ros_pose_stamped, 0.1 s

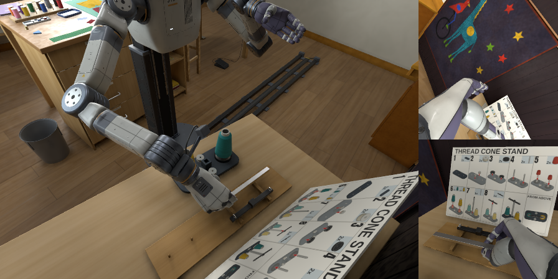R 683 -372 45, 19 54 -82, 97 -25 6, 0, tips 15 36 124, 16 56 125, 7 44 64, -10 41 57, -22 41 52. L 544 23 348, 62 -78 -2, -76 -61 22, 96, tips 15 12 123, 21 -106 124, 4 -106 125, -13 -107 122, -28 -104 102. Base. Camera 837 -660 601, -44 53 -73, 76 65 2
right_pose: {position: {x: 0.6826, y: -0.3722, z: 0.0454}, orientation: {x: -0.747, y: -0.592, z: -0.256, w: 0.162}}
right_gripper: {position: 0.0000}
right_thumb: {thumb_x: 0.0147, thumb_y: 0.0361, thumb_z: 0.1240}
right_index: {index_x: 0.0160, index_y: 0.0565, index_z: 0.1253}
right_middle: {middle_x: 0.0066, middle_y: 0.0439, middle_z: 0.0641}
right_ring: {ring_x: -0.0095, ring_y: 0.0409, ring_z: 0.0570}
right_little: {little_x: -0.0216, little_y: 0.0410, little_z: 0.0516}
left_pose: {position: {x: 0.5442, y: 0.0227, z: 0.3482}, orientation: {x: 0.674, y: -0.237, z: 0.592, w: 0.372}}
left_gripper: {position: 0.0960}
left_thumb: {thumb_x: 0.0150, thumb_y: 0.0120, thumb_z: 0.1231}
left_index: {index_x: 0.0211, index_y: -0.1056, index_z: 0.1242}
left_middle: {middle_x: 0.0040, middle_y: -0.1062, middle_z: 0.1253}
left_ring: {ring_x: -0.0126, ring_y: -0.1069, ring_z: 0.1215}
left_little: {little_x: -0.0282, little_y: -0.1044, little_z: 0.1022}
base: {forward: 0.0000, left: 0.0000, turn_left: 0.000}

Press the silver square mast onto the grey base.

right_pose: {position: {x: 0.6812, y: -0.3714, z: 0.0741}, orientation: {x: -0.726, y: -0.631, z: -0.245, w: 0.126}}
right_gripper: {position: 0.0005}
right_thumb: {thumb_x: 0.0191, thumb_y: 0.0660, thumb_z: 0.1104}
right_index: {index_x: 0.0222, index_y: 0.0275, index_z: 0.1104}
right_middle: {middle_x: 0.0066, middle_y: 0.0438, middle_z: 0.0632}
right_ring: {ring_x: -0.0100, ring_y: 0.0421, ring_z: 0.0560}
right_little: {little_x: -0.0213, little_y: 0.0412, little_z: 0.0510}
left_pose: {position: {x: 0.5439, y: 0.0228, z: 0.3483}, orientation: {x: 0.674, y: -0.237, z: 0.592, w: 0.372}}
